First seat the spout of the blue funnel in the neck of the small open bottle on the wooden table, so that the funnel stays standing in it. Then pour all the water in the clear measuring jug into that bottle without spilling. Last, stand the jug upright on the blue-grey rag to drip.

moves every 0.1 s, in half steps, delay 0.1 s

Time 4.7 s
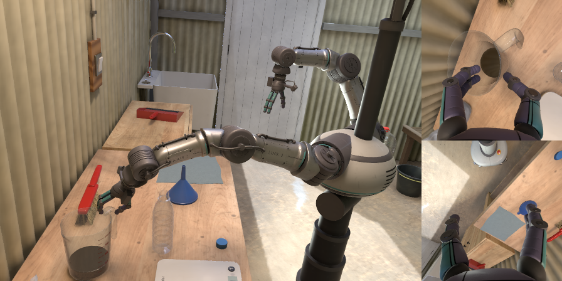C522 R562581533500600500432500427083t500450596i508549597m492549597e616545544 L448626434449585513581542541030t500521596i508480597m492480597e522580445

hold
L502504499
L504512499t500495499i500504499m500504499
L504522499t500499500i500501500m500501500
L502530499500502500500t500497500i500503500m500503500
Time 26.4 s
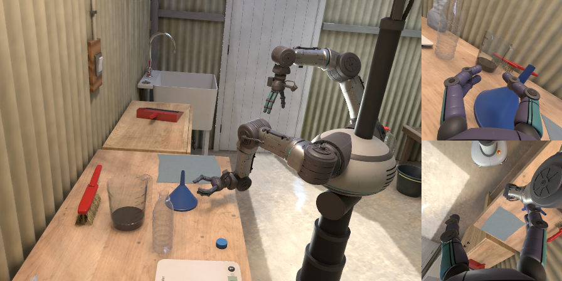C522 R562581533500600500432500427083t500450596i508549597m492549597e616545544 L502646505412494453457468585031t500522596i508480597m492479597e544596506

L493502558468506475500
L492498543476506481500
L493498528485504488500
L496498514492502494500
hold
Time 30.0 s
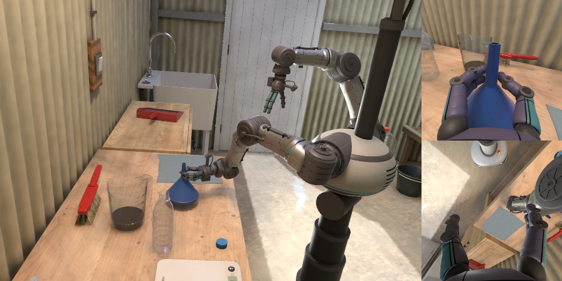C522 R562581533500600500432500427083t500450596i508549597m492549597e616545544 L489639514409500459459500591012t500512596i508488596m492488596e542593505

hold
hold
L504496494
L508492487
L514488478
L516484473e495472493
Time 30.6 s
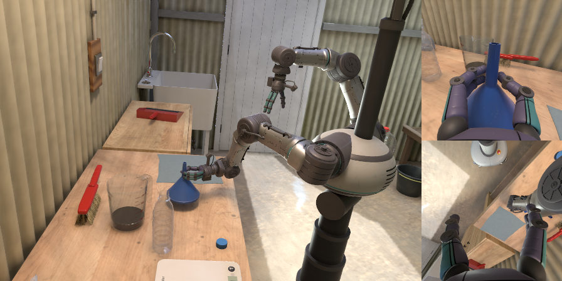C522 R562581533500600500432500427083t500450596i508549597m492549597e616545544 L490638512409500459459500591012t500512596i508488596m492488596e542591505

L514486478e492476490
L509490484e496486495
L506494492
hold
hold
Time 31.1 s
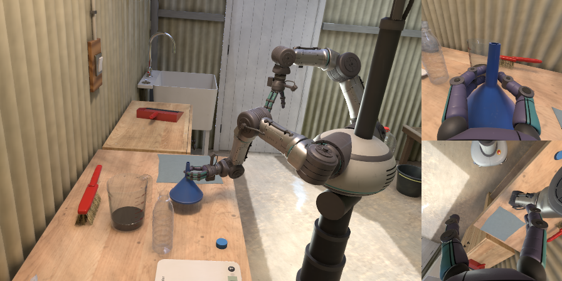C522 R562581533500600500432500427083t500450596i508549597m492549597e616545544 L493636507409500459459500591012t500512596i508488596m492488596e542585503

hold
L499492498
L501482496503500501500
L506470487509496507500
L512462474518492515500
L516462456529488524500
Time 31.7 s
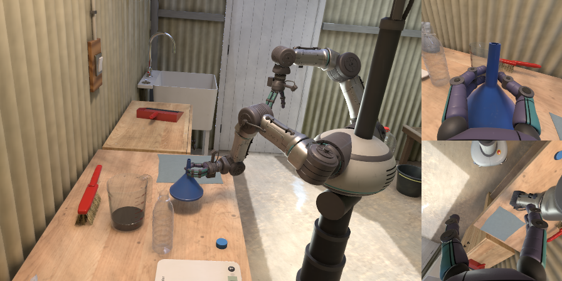C522 R562581533500600500432500427083t500450596i508549597m492549597e616545544 L494631506409498458458494590012t500512596i508488596m492488596e542582503

L518466443539486533500
L519470438544484540500
L517472441546484545500e502486495
L513472447544484548500e510490503
L506472451543486549500e510492505
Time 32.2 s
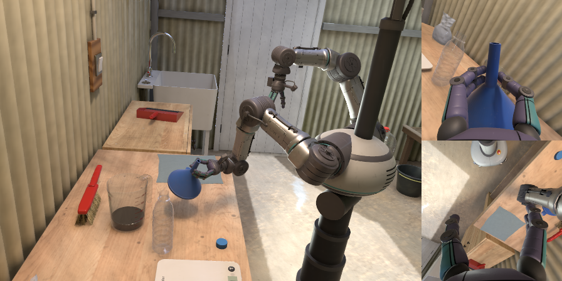C522 R562581533500600500432500427083t500450596i508549597m492549597e616545544 L498622490419487443457448574012t500512596i508488596m492488596e542575500

L501474455541486551500
L497476461539486552500
L491478467539488552500
L487478470538490554500e501502502
L484480474536492555500
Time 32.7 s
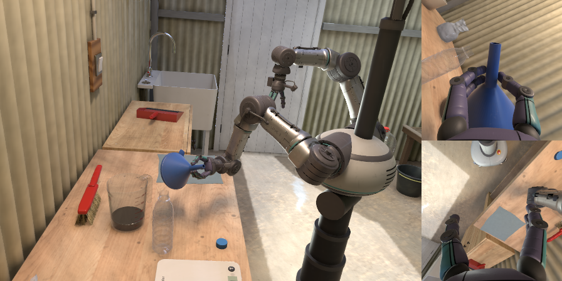C522 R562581533500600500432500427083t500450596i508549597m492549597e616545544 L498616479436477427485411542012t500512596i508488596m492488596e542574499

L481482477536494555500
L479484476536494555500
L476486474534494556500
L475486477535496558500
L475488477535498558500e481502481
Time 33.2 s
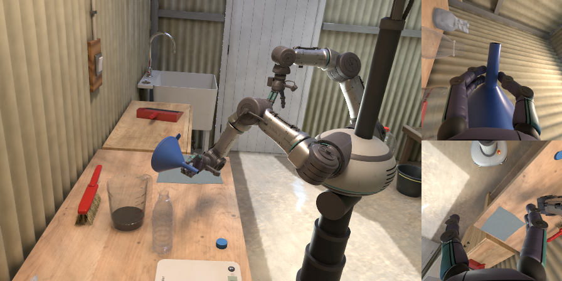C522 R562581533500600500432500427083t500450596i508549597m492549597e616545544 L492611473454474415533406511012t500512596i508488596m492488596e540575498

L476490473534500556500e479498478
L475488471534500556500e482496479
L477488470534502556500e486492479
L476488468534502556500
L477488464534502556500
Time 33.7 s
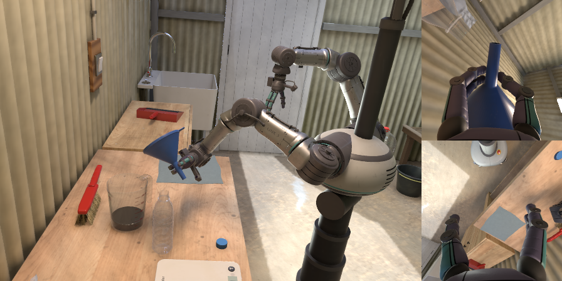C522 R562581533500600500432500427083t500450596i508549597m492549597e616545544 L486609465466482408576436484012t500512596i508488596m492488596e535575493

L476488462536502555500
L478488461536502555500
L480490462533500552500
L485500469527500541500e489490474
L488508479519500529500
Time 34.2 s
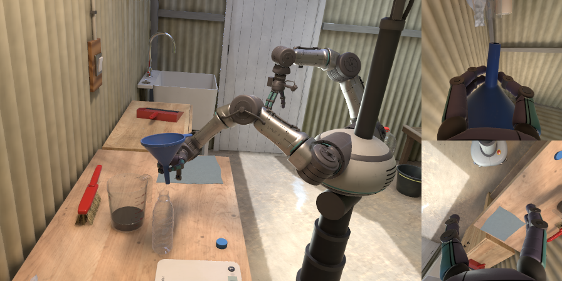C522 R562581533500600500432500427083t500450596i508549597m492549597e616545544 L480606455471496404595488471012t500512596i508488596m492488596e533571487

L493514487510500518500
L498514494505500507500
L502510499
hold
hold
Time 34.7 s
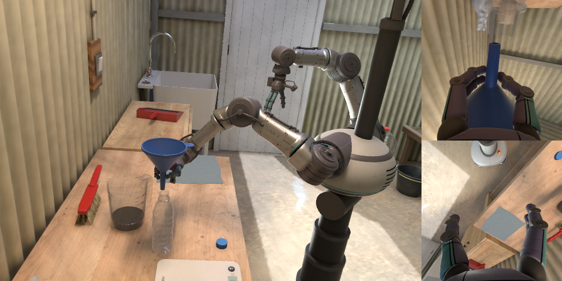C522 R562581533500600500432500427083t500450596i508549597m492549597e616545544 L479609453471500404596500471012t500512596i508488596m492488596e531572484

L500498500
hold
L501500497
L503500497502500499500
L505502496
L505506496502500499500
L503510497
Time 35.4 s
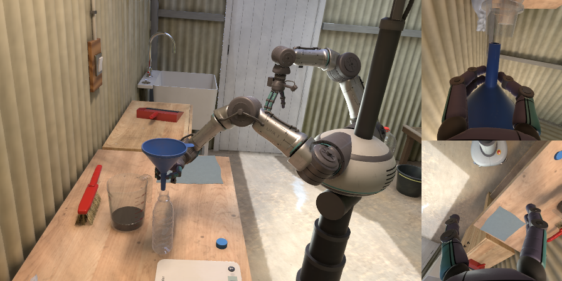C522 R562581533500600500432500427083t500450596i508549597m492549597e616545544 L479610452471501404596500471012t500512596i508488596m492488596e531571484

L502514499
L502520499
L502526499
L500526500
L500520500
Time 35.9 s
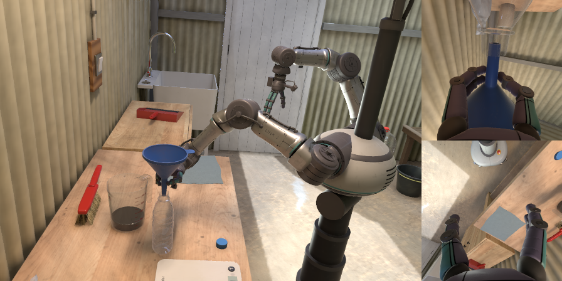C522 R562581533500600500432500427083t500450596i508549597m492549597e616545544 L480614452471501404596500471012t500512596i508488596m492488596e530574485

L500514500
L500508500
hold
hold
hold
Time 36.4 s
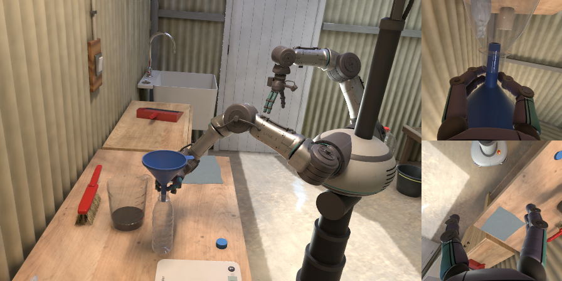C522 R562581533500600500432500427083t500450596i508549597m492549597e616545544 L479618452471501404596500471012t500512596i508488596m492488596e529577485

Lt500493497i500505498m500505498
Lt500499500i500501500m500501500
Lt500501500i500499500m500499500
hold
Lt500501500i500499500m500499500
Li500499500m500499500
Lt500505500i500495500m500495500
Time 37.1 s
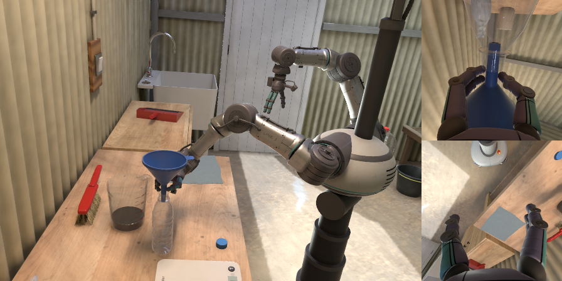C522 R562581533500600500432500427083t500450596i508549597m492549597e616545544 L479618452471501404596500471016t500514596i508487597m492486597e529577485

Lt500509500i500492500m500492500
Lt500511500i500489500m500489500
Lt500512500i500488500m500488500
Lt500512500i500487500m500487500
Lt500509500i500490500
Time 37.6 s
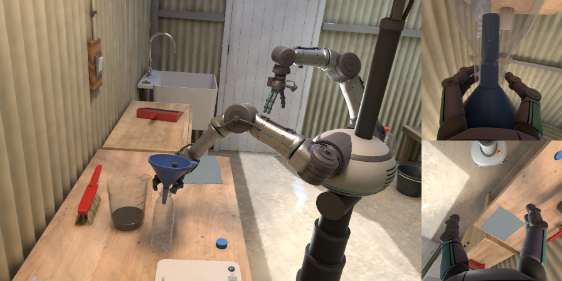C522 R562581533500600500432500427083t500450596i508549597m492549597e616545544 L479618452471501404596500471037t500525596i508477597m492476597e529577485

hold
hold
hold
hold
L501500502
hold
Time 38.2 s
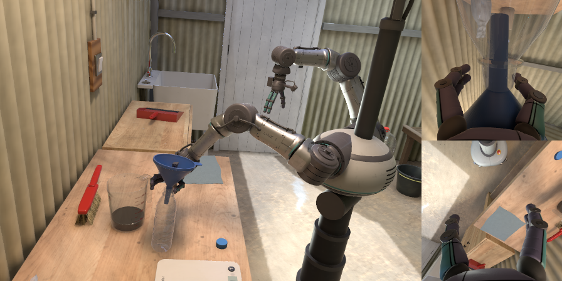C522 R562581533500600500432500427083t500450596i508549597m492549597e616545544 L479618452471501404596500471055t500533596i508467597m492467597e529577485

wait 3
L501498502
hold
hold
L500500500
hold
L500500500
hold
hold
Lt500496500i500503500m500503500
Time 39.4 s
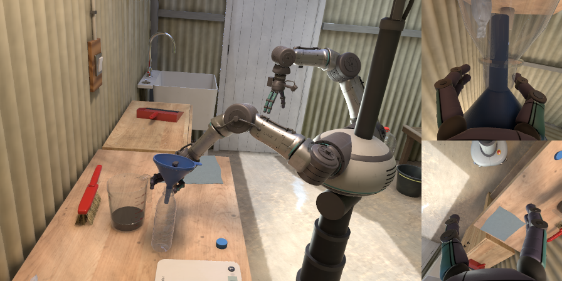C522 R562581533500600500432500427083t500450596i508549597m492549597e616545544 L479618452471501404596500471055t500533596i508467597m492467597e529577486

Lt500492500i500507500m500507500
Lt500489500i500510500m500510500
Lt500491500i500511500m500512500
Lt500494500i500512500m500512500
Lt500495500i500505500m500507500
Lt500494500i500505500m500505500
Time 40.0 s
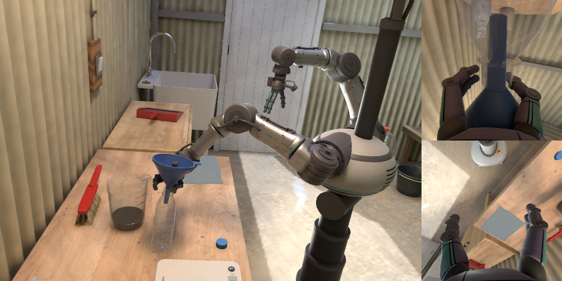C522 R562581533500600500432500427083t500450596i508549597m492549597e616545544 L479618452471501404596500471031t500522596i508480597m492480597e529577486

Lt500494500i500504500m500504500
Lt500495498i500505499m500504499
Lt500498500i500502500m500501500
Lt500499500i500501500m500501500
L499500498
L498500494
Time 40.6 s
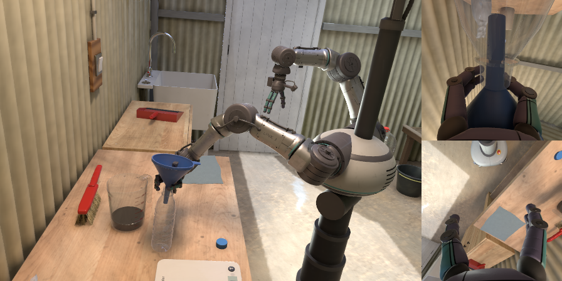C522 R562581533500600500432500427083t500450596i508549597m492549597e616545544 L479618452471501404596500471020t500516596i508485597m492485597e529577486

L497500492
L497498491
L497498491
L496500489
L494500489
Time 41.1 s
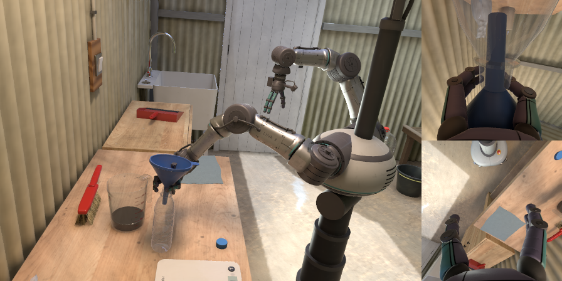C522 R562581533500600500432500427083t500450596i508549597m492549597e616545544 L479618451471501404596500471019t500515596i508485597m492485597e529577485

L495500491
L497500491
L497498491
L497498492
L497500492
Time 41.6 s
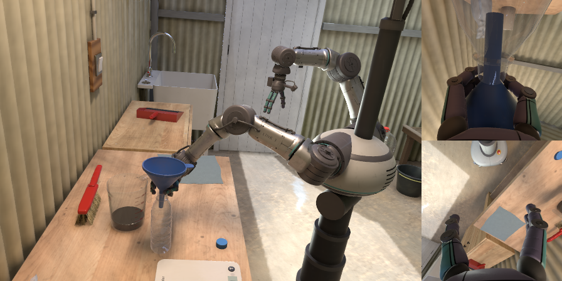C522 R562581533500600500432500427083t500450596i508549597m492549597e616545544 L477618448471501404596500471019t500515596i508485597m492485597e528577483

L498500494
L496500495
L496500495
L498500494
L500498494
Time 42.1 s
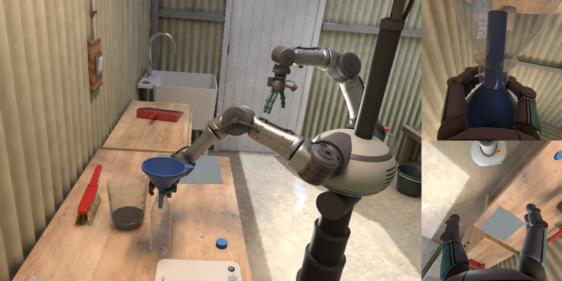C522 R562581533500600500432500427083t500450596i508549597m492549597e616545544 L476618446471501404596500471019t500515596i508485597m492485597e527578483

L498498494
hold
L499500498
hold
hold
hold
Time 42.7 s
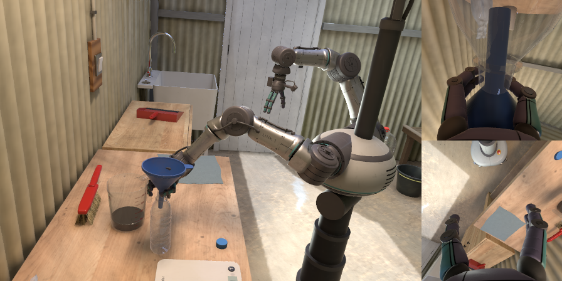C522 R562581533500600500432500427083t500450596i508549597m492549597e616545544 L476618445471501404596500471019t500515596i508485597m492485597e527578482

Lt500503500i500497500m500497500
Lt500507500i500494500m500493500
Lt500510500i500490500m500490500
Lt500511500i500489500m500488500
Lt500512500i500488500m500488500
Lt500512500i500488500m500488500
hold
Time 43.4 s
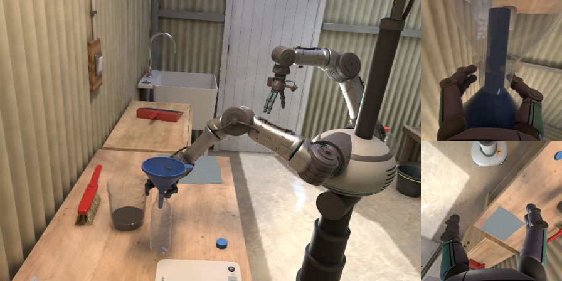C522 R562581533500600500432500427083t500450596i508549597m492549597e616545544 L476618445471501404596500471046t500529596i508472597m492472597e527578482

hold
hold
hold
hold
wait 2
L504500511
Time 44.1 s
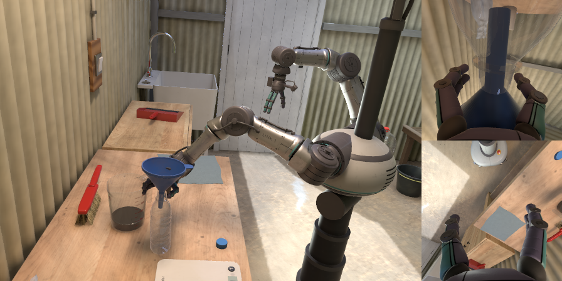C522 R562581533500600500432500427083t500450596i508549597m492549597e616545544 L476618445471501404596500471059t500536596i508465597m492465597e527578482

L509500525
L516502545e507500514
L520502563
L521502571503500501500
L521502573504498501500
